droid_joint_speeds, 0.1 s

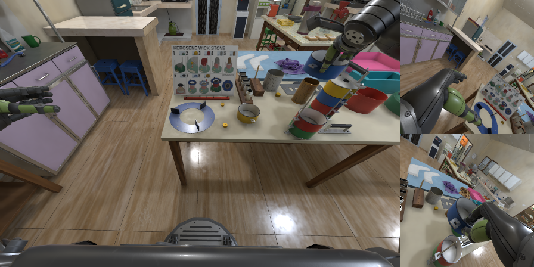R joints 118 60 -100 94 52 -84 69, 581 -426 337, 26 -20 -95, 75 -58 32, 0, tips 15 40 124, 23 51 126, 6 51 125, -10 43 56, -22 41 51. L joints 1 46 58 139 72 -85 88, 370 378 347, 69 -65 -32, -68 -74 4, 96, tips 15 12 123, 21 -106 124, 4 -106 125, -13 -107 122, -28 -104 102. Torso joints 337. Base. Camera 99 1 542, 65 1 -76, 1 -100 0

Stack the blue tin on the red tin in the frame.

[0.05, -0.08, -0.18, -0.04, -0.14, -0.47, 0.54, 1.00, 0.000, 0.000, 0.000, 0.000, 0.000, 0.000, 0.000, 0.000, 0.000, 0.000, 0.000, 0.000, 0.000, 0.000, 0.000, 0.00, 0.00, 0.00, 0.00, 0.00, 0.00, 0.00, 0.00, 0.000, 0.000, 0.000, 0.000, 0.000, 0.000, 0.000, 0.000, 0.000, 0.000, 0.000, 0.000, 0.000, 0.000, 0.000, 0.001, 0.000, 0.000, 0.00]
